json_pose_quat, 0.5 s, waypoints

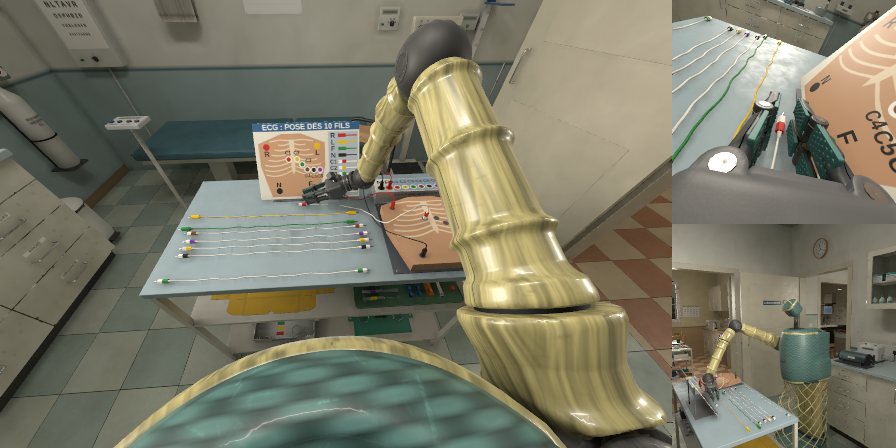R 832 2 875, 10 93 -36, 99 -10 0, 21. Base. Head -8 47. Camera 129 -11 1455, 68 -9 -73, -14 -99 0
{"arm": {"position": [0.832, 0.002, 0.875], "rotation": [0.378, -0.613, -0.553, -0.419], "gripper": 0.021}, "base": [0.000, 0.000, 0.000], "head": [-0.137, 0.820]}

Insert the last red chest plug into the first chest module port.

{"arm": {"position": [0.838, 0.017, 0.848], "rotation": [0.369, -0.622, -0.543, -0.427]}}
